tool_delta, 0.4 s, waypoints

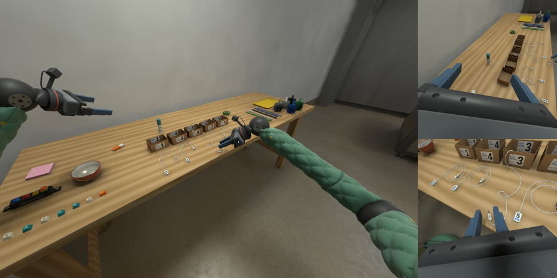R 67 417 599, -76 62 20, 25 0 97, 26. L -444 191 547, 37 42 83, 82 27 -50, 110. Camera 470, 0 54 84, 100 0 0

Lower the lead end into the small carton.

R476500528501500499500 L500500500500500500500
